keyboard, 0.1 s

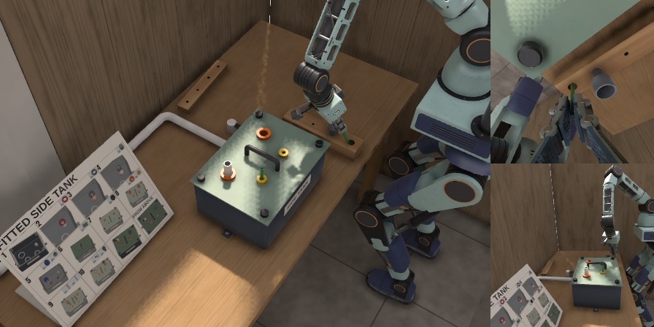R 260 1169 1083, 38 89 25, -55 0 84, 7. Base. Camera 1324, -1 78 63, 100 1 0

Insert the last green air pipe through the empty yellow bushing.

> d3 r5 w2 k1 j1 x7
